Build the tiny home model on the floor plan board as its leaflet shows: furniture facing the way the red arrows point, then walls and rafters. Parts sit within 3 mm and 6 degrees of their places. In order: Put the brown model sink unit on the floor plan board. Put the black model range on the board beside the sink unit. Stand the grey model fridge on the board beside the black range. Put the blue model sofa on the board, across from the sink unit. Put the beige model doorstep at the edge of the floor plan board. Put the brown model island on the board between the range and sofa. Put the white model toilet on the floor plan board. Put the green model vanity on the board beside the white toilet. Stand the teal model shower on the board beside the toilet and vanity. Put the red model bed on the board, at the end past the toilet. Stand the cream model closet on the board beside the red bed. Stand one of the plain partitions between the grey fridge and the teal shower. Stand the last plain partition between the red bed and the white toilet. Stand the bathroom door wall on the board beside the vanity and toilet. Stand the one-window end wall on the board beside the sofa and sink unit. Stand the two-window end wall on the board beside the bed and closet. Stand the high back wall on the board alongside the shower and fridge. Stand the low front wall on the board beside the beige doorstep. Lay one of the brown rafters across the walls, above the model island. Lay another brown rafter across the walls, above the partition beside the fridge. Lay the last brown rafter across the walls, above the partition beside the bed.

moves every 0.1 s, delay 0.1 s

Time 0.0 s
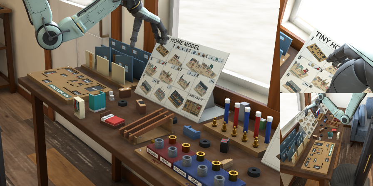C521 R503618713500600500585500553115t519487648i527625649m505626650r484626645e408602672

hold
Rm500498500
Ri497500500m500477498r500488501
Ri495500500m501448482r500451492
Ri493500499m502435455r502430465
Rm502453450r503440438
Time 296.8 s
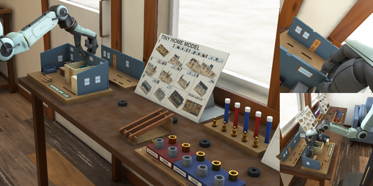C521 R433648769508599506583490555012t519541649i531572650m508572650r486551569e356617678

Rr501499507
Rr501499506
R500499500r500499505
R500495500
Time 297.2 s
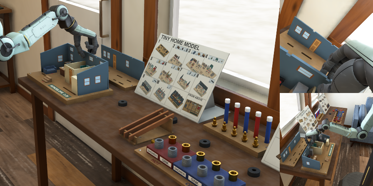C521 R433648769508599506583490555016t519539649i531573650m508574650r487549577e356617678

R500490500
R500484500
R500480500
R500483500
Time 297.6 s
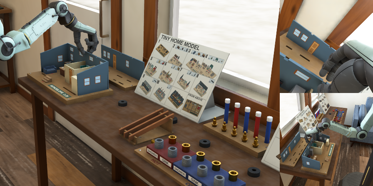C521 R433643769508599507583490555016t520538649i531573650m508574650r487549579e357617679

R500488500
R500494500
hold
hold
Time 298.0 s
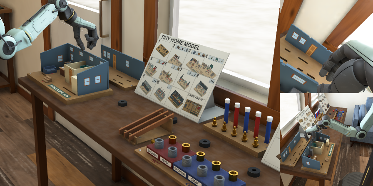C521 R433638769508599506583490555016t520538649i531573650m508574650r487549579e358616680

R504496503t500499500i500501500m500501500
R509493506
R518496512500499499500
R527500519
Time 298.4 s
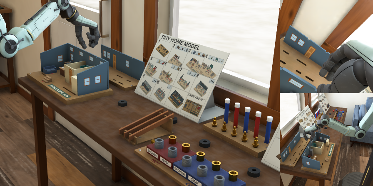C521 R435637771508599506583490555018t519538649i531574650m508575650r487549579e360615682

R533503524
R536506526
R537508527501499499500
R537508526
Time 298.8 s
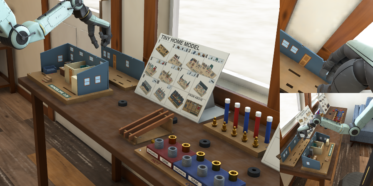C521 R450639782508599506582490556018t519538649i531574650m508575650r487549579e369608692

R536508525
R533508524501500498500
R529509521
R526510518
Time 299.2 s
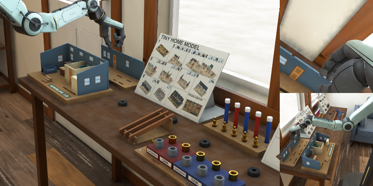C521 R466643792509599506581489557018t519537649i531574650m508575650r487549579e381597702

R520509513501499499500
R512509508
R505507504
hold
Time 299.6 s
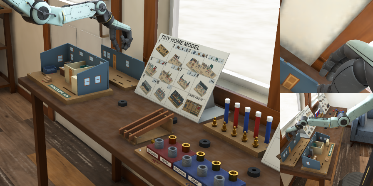C521 R474647798509599506581489558018t519537649i531574650m508575650r487549579e389586709

R500500500501500499500
hold
hold
R500504500
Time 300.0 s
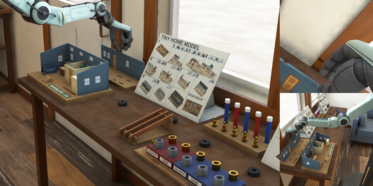C521 R474647798510599507581488558018t519537649i531574650m508575650r487549579e389586709

R500510500
R500514500
R500515500
R500515499
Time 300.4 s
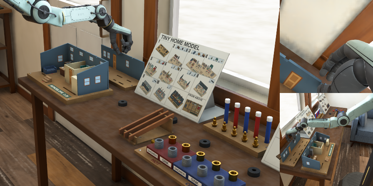C521 R474651798510599507581488558018t519537649i531574650m508575650r487549579e389585709

R499513499
R499508500
R500503500
R500500500
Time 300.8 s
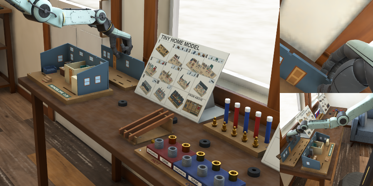C521 R474657798510599507581488558018t519537649i531574650m508575650r487549579e390584710

Rt500501500i500499500m500499500
Rt500504500i500495500m500495500
Rt500505500
Rt500505500i500494500m500494500
Rt500504500i500494500m500494500
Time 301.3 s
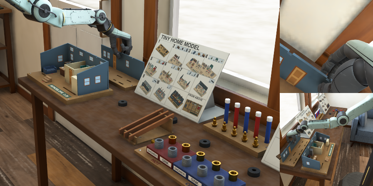C521 R474657798510599507581488558010t519541649i531570650m508570650r487549579e390584710

Rt500504500i500494500m500494500
Rt500504500i500494500m500494500
Rt500505498i499497498m500498498
Rt501513495i498494497m499495496r500500497
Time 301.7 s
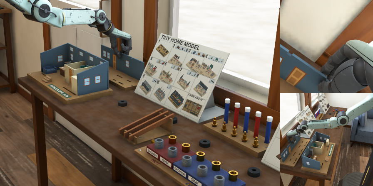C521 R474657798510599507581487558003t519543649i531565651m508565651r487549579e390584710

Rt502521492i498492496m499493495
Ri498491496m499492496r500500496
R500497500i498490496m499491496r500500497
R500493500r500500497
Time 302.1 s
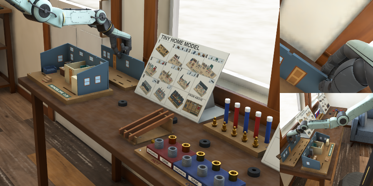C521 R474657798510599507581488558001t519545648i531565650m508565649r487549575e390584710

R500491500r500500497
R500490500r500501497
R500490500
R500490500r500501497
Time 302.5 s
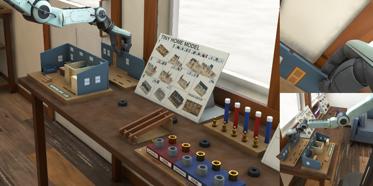C521 R474654798510599507581488557001t519545648i531565650m507565650r487549572e389585710

R500494500
Rr500501497
hold
hold
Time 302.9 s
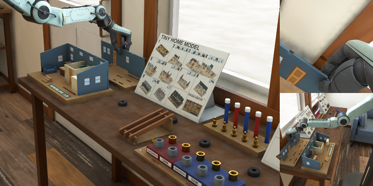C521 R474652798510599507581488558001t519545648i531565650m507565650r487550569e389586709

R500491499
R499482499
R497471497
R493463495
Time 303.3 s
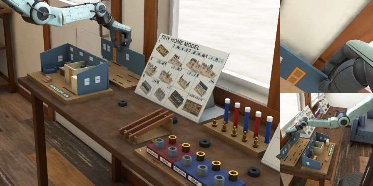C521 R473646797510599507581488557001t519545648i531565650m507565650r487551568e388587709

R488462492
R483465488
R478470484
R471477480499500501500
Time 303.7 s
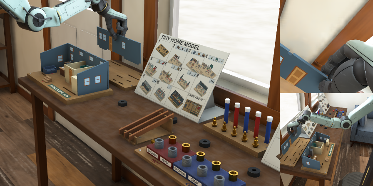C521 R468630793511599508581487557001t519545648i531565650m507565650r487551568e384593705

R466481477
R463483474
R461484472
R459486471498500501500
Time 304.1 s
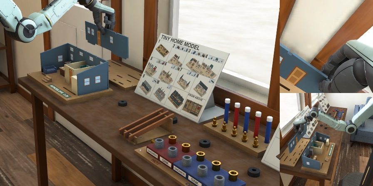C521 R452622783511599508581487557001t519545648i531565650m507565650r487551568e375603698

R459487472
R459488471
R459489471
R458491470
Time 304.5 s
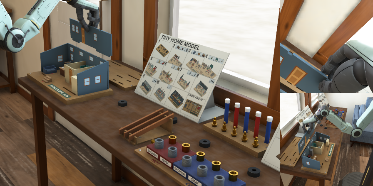C521 R434616770511599507581487557001t519545648i531565650m507565650r487551568e365611689

R458493470
R458495470
R458497471498500502500
R458500471
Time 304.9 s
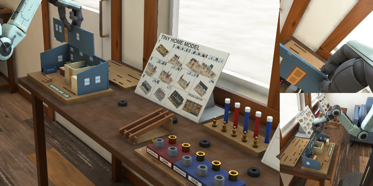C521 R416613757510599507581487557001t519545648i531565650m507565650r487551568e354617679

R460507472
R467522476
R476537483
R486546490
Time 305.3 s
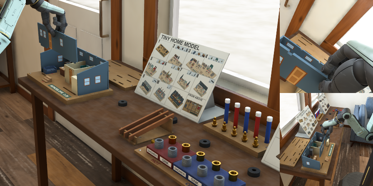C521 R400620746510599506581489557001t519545648i531565650m507565650r487551568e344621665

R494549495
R498548498
R500543500
R502533502
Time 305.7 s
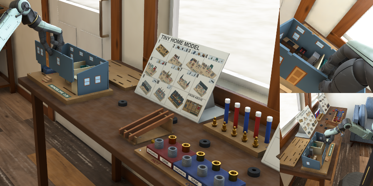C521 R397641744509599505581490558001t519545648i531565650m507565650r487551568e336623650

R505523503
R505517503
R504512503
R502506502
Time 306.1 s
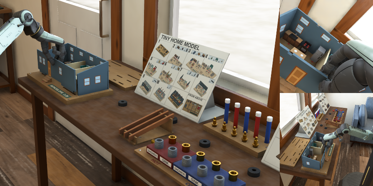C521 R399651745509599505581490558001t519545648i531565650m507565650r487551568e334623648

hold
hold
hold
hold
R502500501
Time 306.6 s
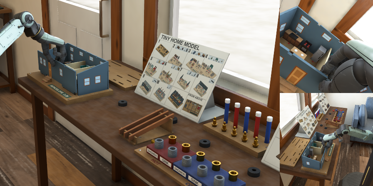C521 R399652745509599505581490557001t519545648i531565650m507565650r487551568e334623648

R504502503499500500500
R503502502
R501502501
R500502500
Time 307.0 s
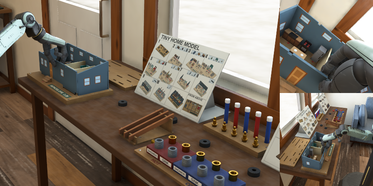C521 R400653746509600504581490558001t519545648i531565650m507565650r487551568e335623649

R500502500
R500502499
R500502499
hold
